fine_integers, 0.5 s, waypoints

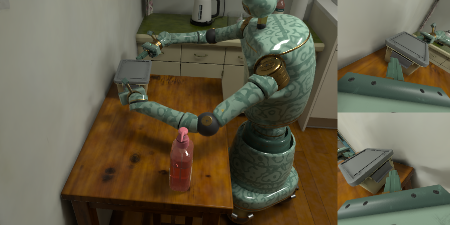R 728 -236 844, 66 70 -28, 71 -70 -8, 0. L 725 113 858, 40 -87 -28, -89 -44 11, 0. Base. Camera 460 1267 1618, 5 -79 -60, -100 -7 1
72785,-23577,84369,-20236,-7743,-14706,0,72493,11307,85779,18029,-10138,12562,0,0,0,0

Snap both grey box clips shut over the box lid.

72733,-23476,81008,-19762,-8617,-15268,0,72370,11230,81988,17058,-11098,13404,0,-5,-9,0
